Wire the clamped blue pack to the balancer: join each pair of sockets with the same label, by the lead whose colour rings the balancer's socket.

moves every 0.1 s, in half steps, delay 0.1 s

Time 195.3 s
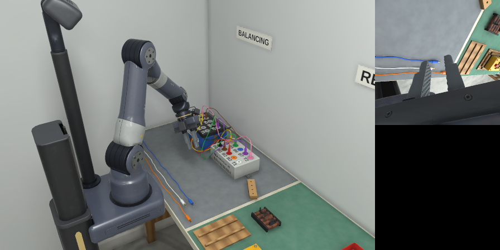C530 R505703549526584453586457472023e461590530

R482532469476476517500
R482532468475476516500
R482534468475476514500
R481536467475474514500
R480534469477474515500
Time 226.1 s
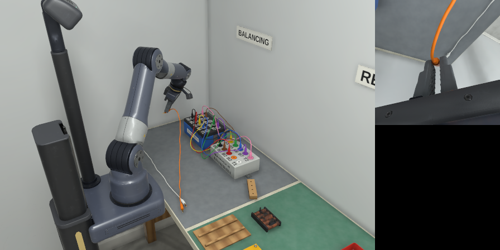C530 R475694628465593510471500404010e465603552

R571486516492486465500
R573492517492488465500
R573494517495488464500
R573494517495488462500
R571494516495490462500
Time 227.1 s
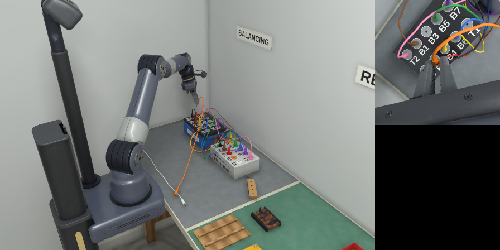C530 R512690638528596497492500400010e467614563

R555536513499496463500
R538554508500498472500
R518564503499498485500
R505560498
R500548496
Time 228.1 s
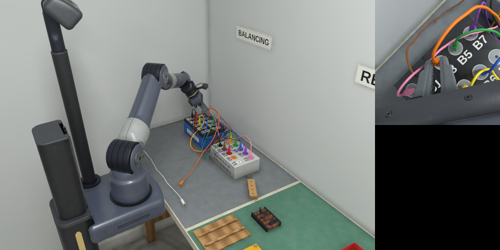C530 R527709642556583497495500400010e468625571

hold
hold
R503508497501500498500
R505520498500500496500
R503522497
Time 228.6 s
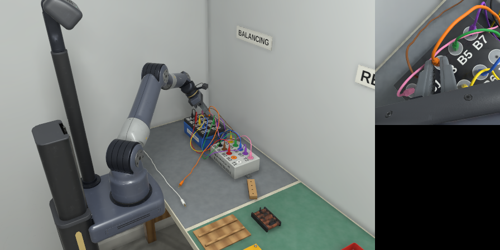C530 R527709642556583497495500400010e468625571

R501516498501500498500
R501510496
R500510496
hold
R499502497
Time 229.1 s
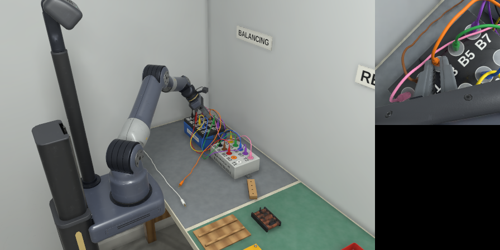C530 R528714642558581497495500400010e468628573

hold
hold
hold
hold
hold
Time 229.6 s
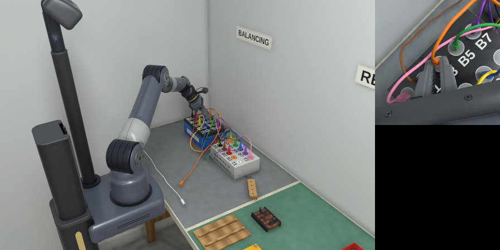C530 R528714642558581497495500400010e468628573

R499506497
R499514497
R500522496499500502500
R501526496500500504500
R501528496
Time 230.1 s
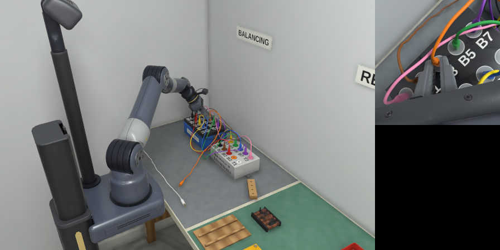C530 R528716642558581497495500400010e468629573

R501530496
R501526496499500504500
hold
hold
R500516496
R500510496499500502500
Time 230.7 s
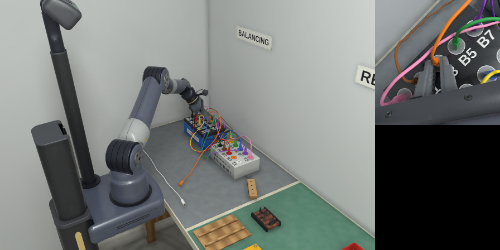C530 R528717642558581497495501400010e469630574

R500502496
R499496497500500500500
R499494497
hold
hold
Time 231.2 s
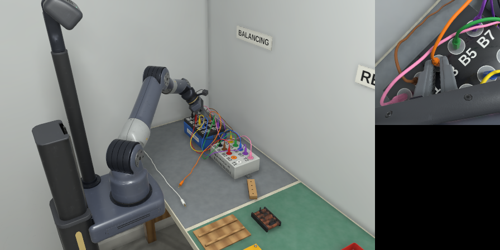C530 R528717642558581497495500400010e468629573

R499494497500500500510
hold
hold
hold
hold
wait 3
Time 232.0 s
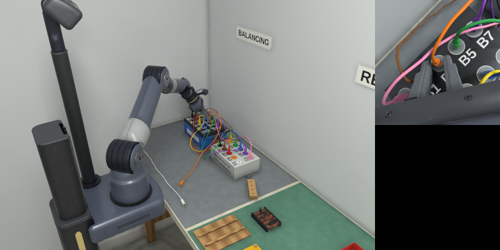C530 R528716642558581497495500400020e468629573

R493476497
R482432497
R477402493501498503500
R482396485501494509500
R484416464499486515500
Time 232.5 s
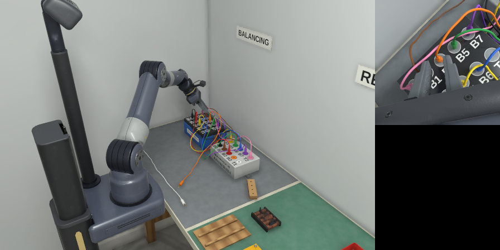C530 R525702641557582498496500400020e466622570

R480448441498480523500
R475474426498476527500
R473490421497476529500
R472498423497476531500
R473502425495476530500
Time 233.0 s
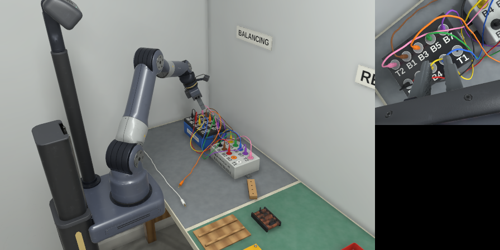C530 R519692624537593506516500401020e465604553

R473502425494474528500
R474502428492474527500
R474502428489476528500
R476502429487476527500
R476500429487476527503
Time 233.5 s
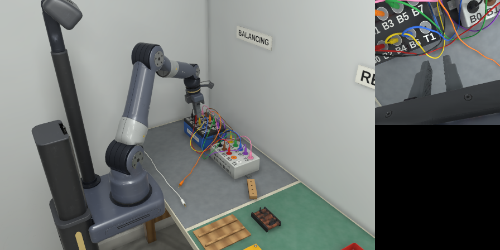C530 R512693607512599505537500407020e466596540

R478500429486474527500
R476502429484474524500
R477502427484474524500
R477500427482476523500
R479500427481476523500
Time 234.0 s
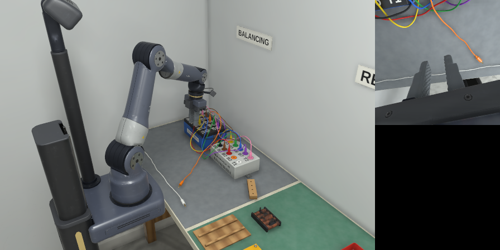C530 R505694586487599491560500420023e468594534

R479506427481474523500
R479510427479474522500
R480516428478474519500
R482522429478476517500
R485530434476476517500
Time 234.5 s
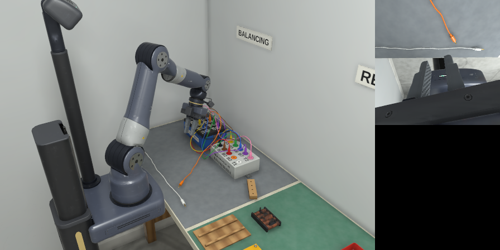C530 R499697568473591468577500436023e471594534

R485540439476474517500
R488550448475474516500
R491560456475474516500
R493568467473474513500
R497572475472476511500
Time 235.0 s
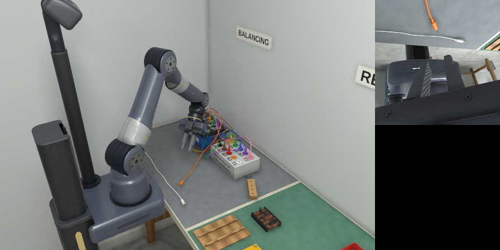C530 R496710554471576442590501456023e477602542

R499568485476478508500
R502562490480480507500
R501554492483484506500
R502546494486486503500
R501530496493490502500
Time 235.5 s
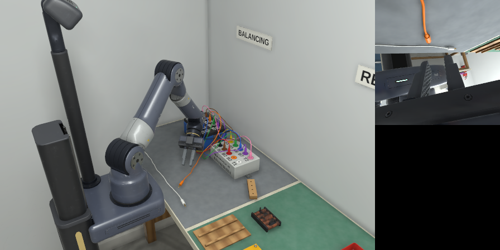C530 R496727551478559422596500473023e483619559

R499512497497496501500
hold
hold
hold
R480518469500516500495
R462536443500530500500
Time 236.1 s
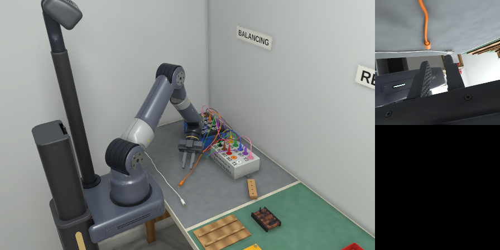C530 R496730551480557420597500476023e484624562

R465544446500528500500
R479542466501518498500
R489536483
R496526494502502501500
R498514499
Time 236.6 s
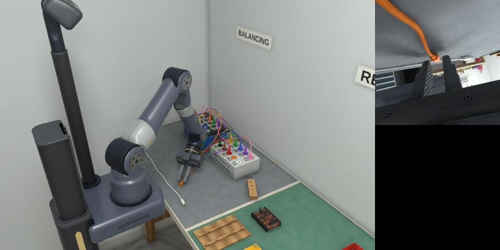C530 R489740540466557425591499458018e491628561

R499506497
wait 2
R501504498502500501481
R501502498
hold
R496500500
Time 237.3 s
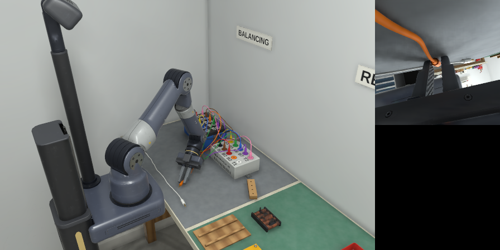C530 R490741540465557425591500458011e491629561

hold
hold
hold
hold
R498480499
R498458499503500499500
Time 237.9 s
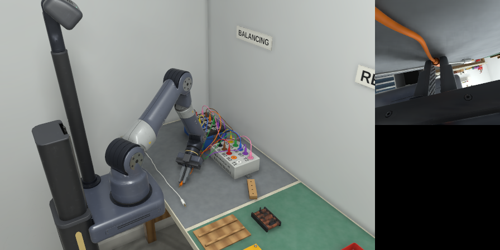C530 R490741540465557425591500458010e491629561

R503436499513500494500
R507422503523498490500
R515418506529498485500
R522422509532498484500
R531430510534496485500
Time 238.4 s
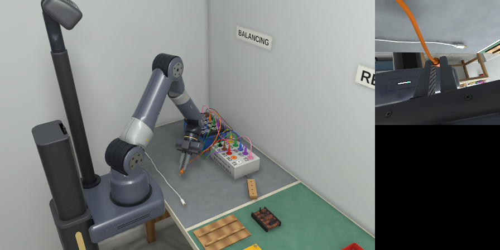C530 R491725542471570435591500459010e483610549

R538434512535496486500
R544440515535498486500
R546444515534498485500
R547446516534496485500
R549450517535496486500
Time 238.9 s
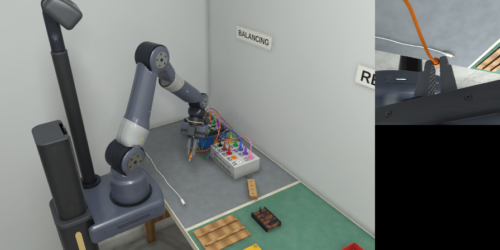C530 R503706546484592463592500461010e472592528

R553454518535498486500
R557456520535498486500
R560462521535496486500
R565466521535496486500
R567472520535498486500
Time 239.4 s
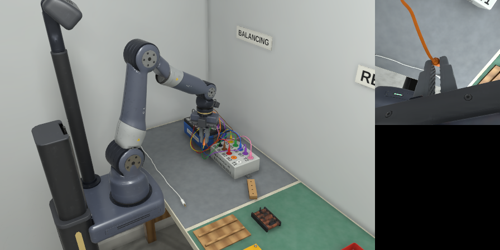C530 R518695551498600495594501465010e465587515

R571478523535498486500
R574486524537498486500
R574494524537498486500
R577506523535498486500
R575520522535496486500
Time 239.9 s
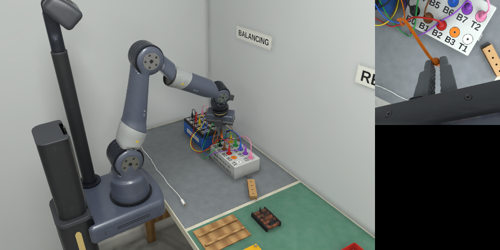C530 R537691558510595528594500467010e468587511

R560544521537496488500
R546566515535498488500
R525576507523500492500
R506576500510500495500
R496562500
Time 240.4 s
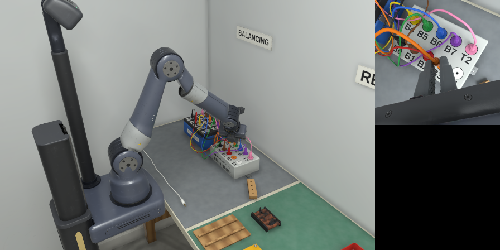C530 R550706562517583553595500469010e485594513

R496544499
R496524499
R498508499
hold
hold
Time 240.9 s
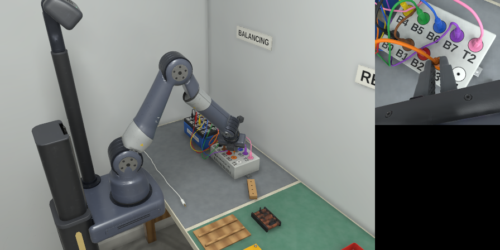C530 R550714562517583553595500469010e491598515

hold
hold
hold
R498500499
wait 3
R499510502502500501500
R499520502503500499500
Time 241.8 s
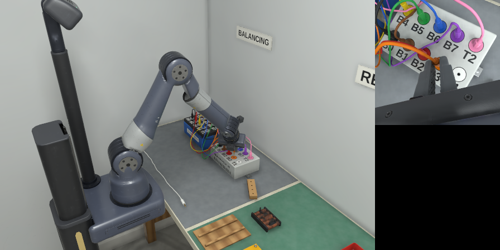C530 R550714562517583553595500469010e491599515

R500522500503500499500
R498516499
R498512499
R498512499
hold
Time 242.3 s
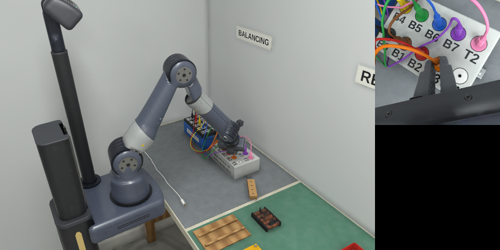C530 R550719563518582555595500469010e495601516

hold
hold
R498506499
R500514500
R500522500497500501500
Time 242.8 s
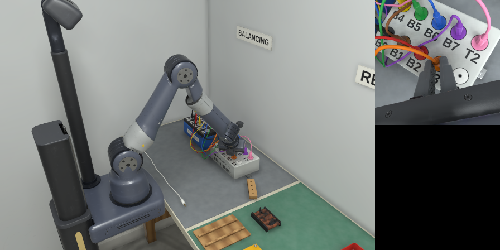C530 R550721563518582555595500469010e496602516

R499524502
R499528502497500501500
R499526502497500501500
hold
hold
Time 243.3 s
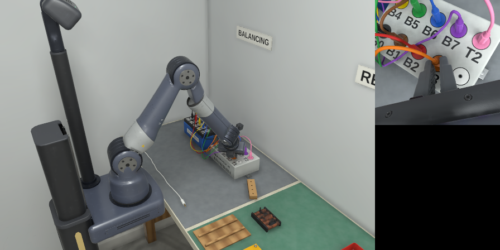C530 R550723563518582555595500469010e498604517

hold
R500510500
R500498500497500501500
R498496499500500500500
hold
hold
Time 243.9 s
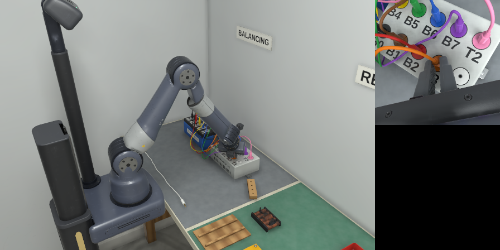C530 R550723563517582555595500469010e497603517

R500496500500500500510
hold
hold
hold
R497492497
